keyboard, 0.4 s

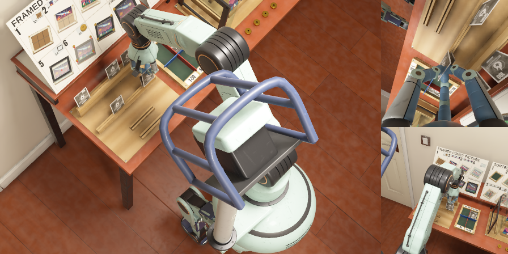R 11 1553 757, 13 98 -12, -74 18 65, 0, tips 0 -8 146, 6 4 146, -6 4 146. Base. Camera 1675, 9 94 34, 99 -10 0

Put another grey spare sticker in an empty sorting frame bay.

> d55 w70 i3 j3
